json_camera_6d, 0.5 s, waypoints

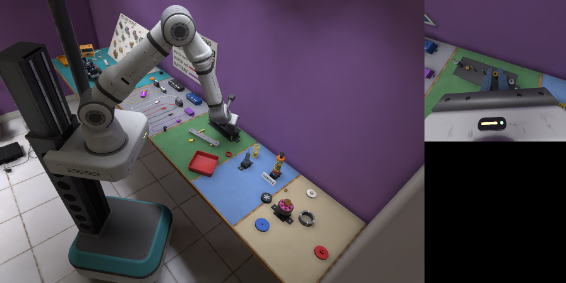R 88 -104 1252, 28 7 96, 90 34 -28, 11. Base. Camera 853, 7 -74 -67
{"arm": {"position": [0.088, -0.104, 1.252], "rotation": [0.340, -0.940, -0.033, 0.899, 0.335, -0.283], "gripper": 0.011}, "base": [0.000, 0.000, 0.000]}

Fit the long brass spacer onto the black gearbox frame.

{"arm": {"position": [0.087, -0.094, 1.260], "rotation": [0.340, -0.940, -0.034, 0.898, 0.336, -0.284], "gripper": 0.008}, "base": [0.000, 0.000, 0.000]}
